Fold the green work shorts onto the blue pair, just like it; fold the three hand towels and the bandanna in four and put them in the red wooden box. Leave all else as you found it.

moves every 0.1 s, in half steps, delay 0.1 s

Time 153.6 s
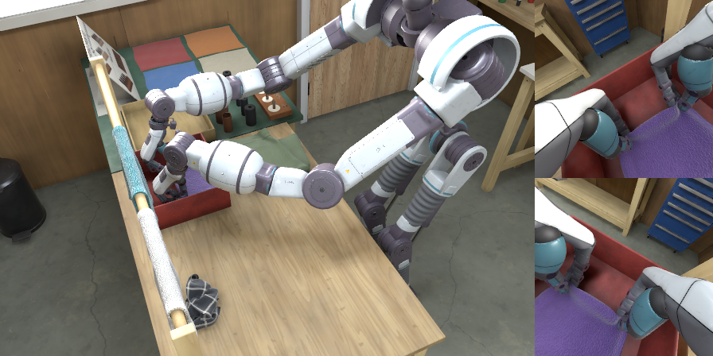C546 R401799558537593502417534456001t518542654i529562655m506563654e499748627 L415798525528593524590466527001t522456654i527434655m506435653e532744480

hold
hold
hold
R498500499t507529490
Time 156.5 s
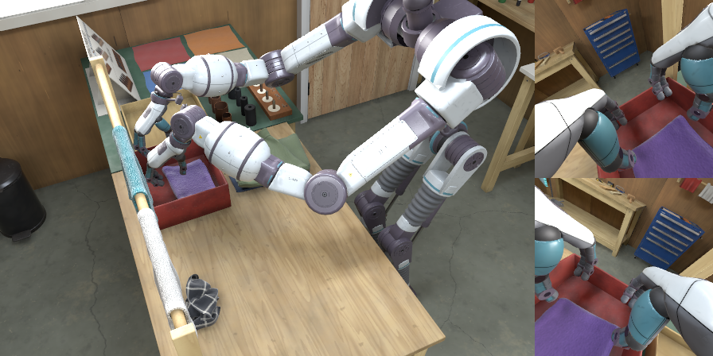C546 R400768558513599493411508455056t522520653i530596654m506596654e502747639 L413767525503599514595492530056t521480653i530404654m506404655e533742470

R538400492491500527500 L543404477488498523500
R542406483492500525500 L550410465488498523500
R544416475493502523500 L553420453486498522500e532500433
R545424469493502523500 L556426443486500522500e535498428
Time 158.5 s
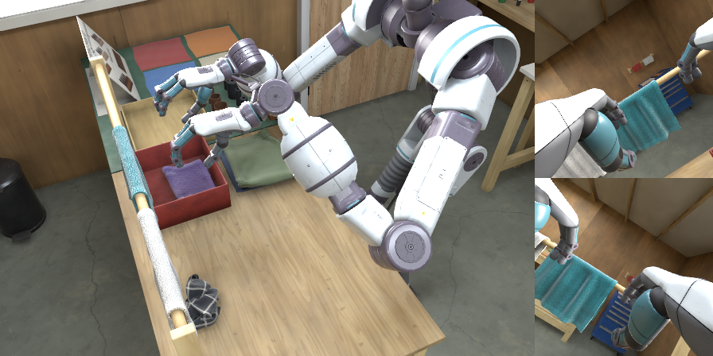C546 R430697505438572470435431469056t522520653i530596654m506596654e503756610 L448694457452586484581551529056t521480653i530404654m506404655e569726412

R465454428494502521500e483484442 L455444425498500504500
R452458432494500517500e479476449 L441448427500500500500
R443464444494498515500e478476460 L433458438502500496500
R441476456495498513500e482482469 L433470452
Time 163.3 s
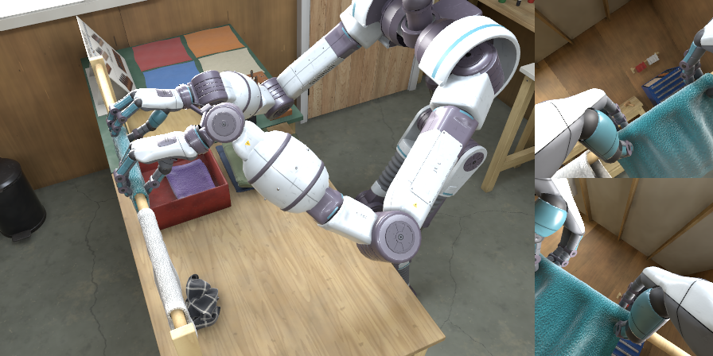C546 R403693481426557465450418473025t521533654i530579655m506578655e497749593 L421692434453587485582550528024t522463654i530417656m506418655e560719414

Rt501514497m500495498
hold
hold
Ri500490497
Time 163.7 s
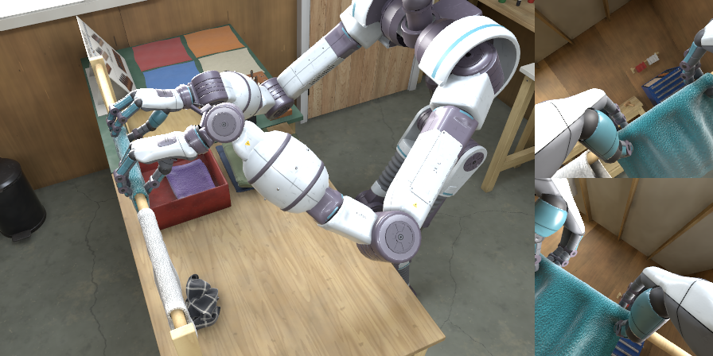C546 R403693481426557465450418473025t521534654i530579656m506578655e497749593 L421692434453587485582550528024t521462654i530417655m506418655e560720414

hold
hold
hold
Ri499490497
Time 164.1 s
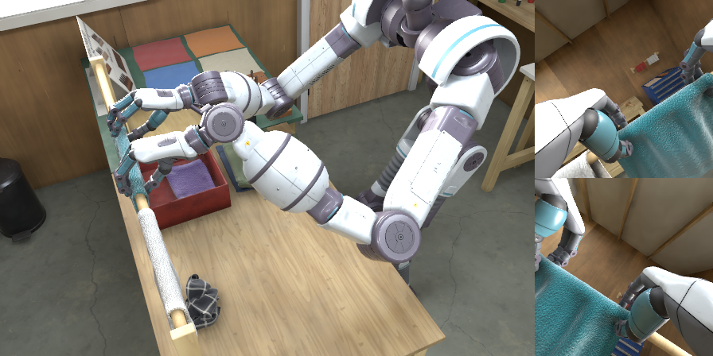C546 R403693481426557465449418473025t521534654i530579655m506578655e497749593 L421692434453587485582550528024t521462654i530417655m506418655e560719414

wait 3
R500500500 L502500501
R502500501 L504498502
R504498502 L504496502
hold
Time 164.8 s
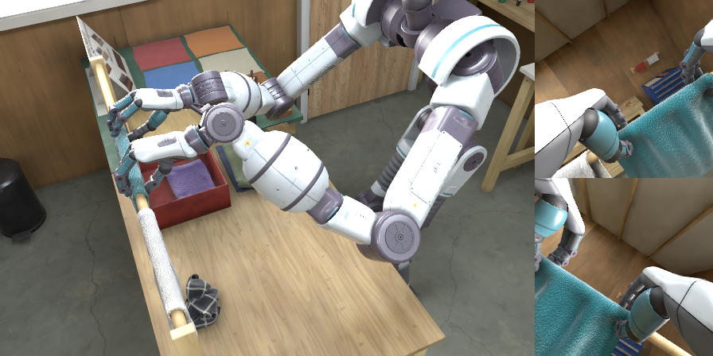C546 R403693481426557465449418473025t521534654i530579655m506578655e497749593 L421692434453587485582550528024t521462654i530417655m506418655e560719414

R505496503 L506494501
R507496504 L506492501
R507494504
R509494505 L508490502
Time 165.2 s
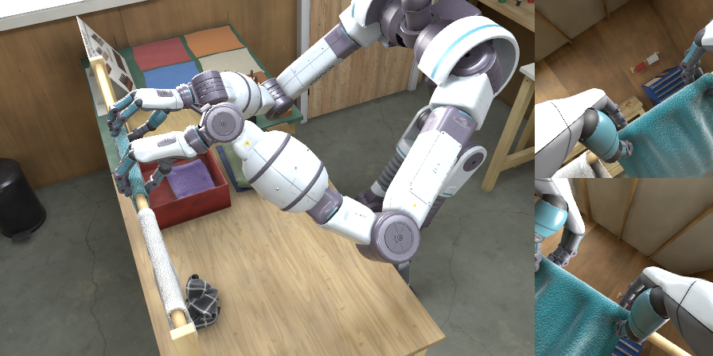C546 R403693481426557465449418473024t521534654i530579655m506578655e497749593 L421692434453587485582549528024t521463654i529417655m506418655e560719414

R509492505 L510488503
R509494505
R509494505 L507490504
R507496504t501513497 L507492504
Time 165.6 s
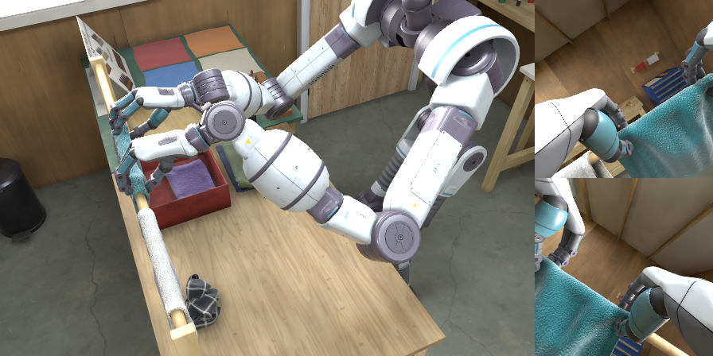C546 R405692482426557465449418473020t522536654i530576655m506576654e498749593 L422691434453587485582550528023t522461654i529417655m505418656e560719414

R504498502m500497499 L505492503
R502498501 L504496502
R500500500m500498499 L502498501
R498500499 L502502501
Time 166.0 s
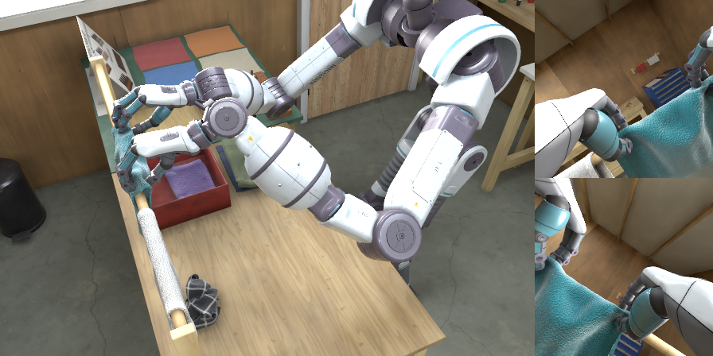C546 R406691483426557465449418473008t522544652i529571653m506574653e498749593 L423689435452587485582550528014t522456653i529422654m506421654e560718414

R498500499t500504499i500497500 L500502500m500503499
R500498500t500504499m500498500 L500502500
R502498501t500505499 L500500500
Ri500497499m500498500 Li500504499
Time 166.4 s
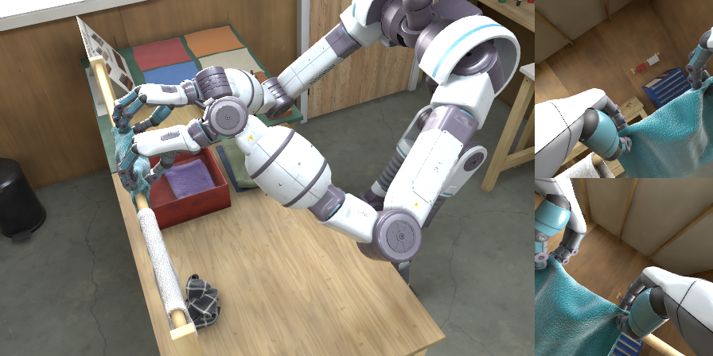C546 R406691483426557465449418473006t522545652i529570654m506573653e498750594 L423688435452587485582550528011t522454652i529424653m506423654e560718414

R502498501t500505499i500497499m500498500 L502500501t500496499
R502498501i500496499m500498500 L502498501
R504498502 L502498501m500502500
R504498502t500505499m500498500e497498505 L502496501i500503500
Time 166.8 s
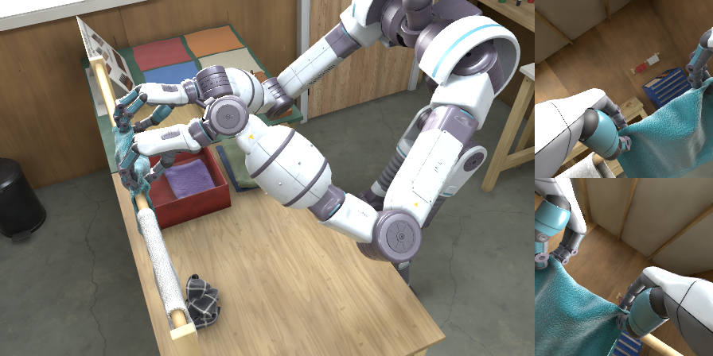C546 R406690483426557465449418473004t522546652i530570654m506571654e497750594 L424688435453587485582550528008t522453652i529425653m506424654e560718413

R504498502i500495499e497496505 Lt500497499i500503500
R504496502t500506498m500498499e498498504 L502496501i500504499m500502499
Rm500497499 L502496501t500497499
R504498502i500495498 L503496499
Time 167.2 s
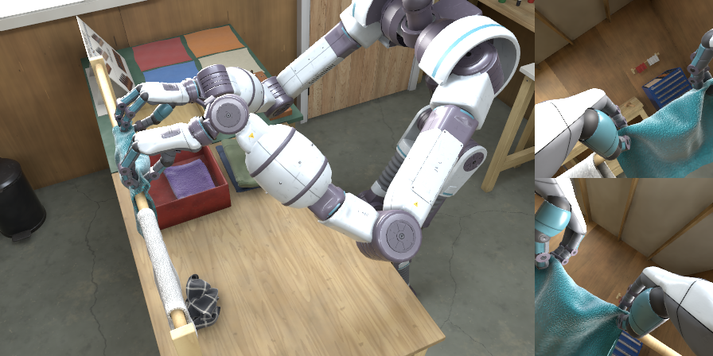C546 R407690483426557465449418473003t522546652i530569654m506570654e497749594 L424687435453587485582550528005t522451651i529427653m506425653e560718413

Rt500507498 L503496499m500501500
R504498502 L502496501
R504498502 L502496501
R504498502 L502496501
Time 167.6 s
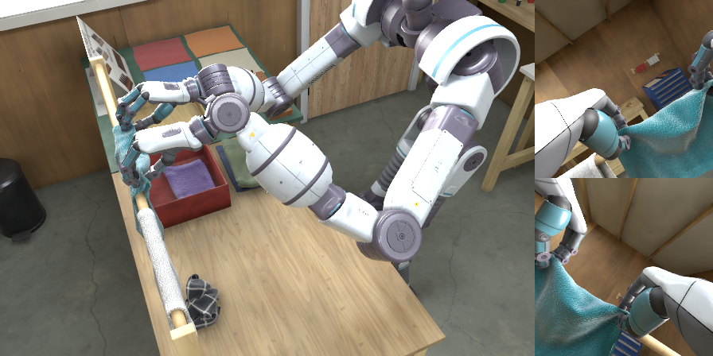C546 R408689483426557465449418473003t522546652i530569654m506569654e497749595 L425687435453587485582550528004t522451651i529427653m506426653e560718413

R504498502 L502496501
R504498500 L502496501
hold
hold
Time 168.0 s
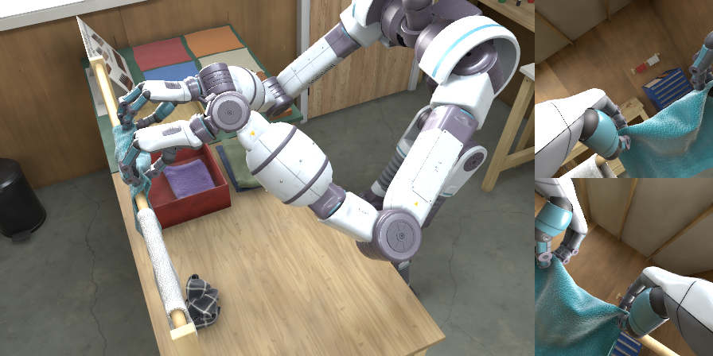C546 R409689484426557465449418473003t522546652i530569654m506569654e497749595 L425686436453587485582550528004t522451651i529427653m506426653e559717413

hold
hold
hold
hold
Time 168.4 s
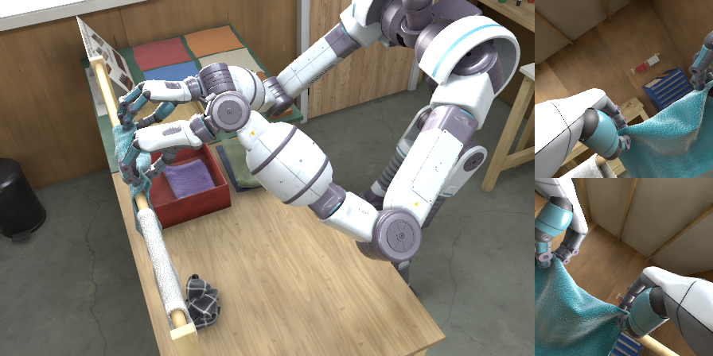C546 R409689484426557465449418473003t522546652i530569654m506569654e497749595 L425686436453587485582550528004t522451651i529427653m506426653e559717413

hold
hold
hold
hold
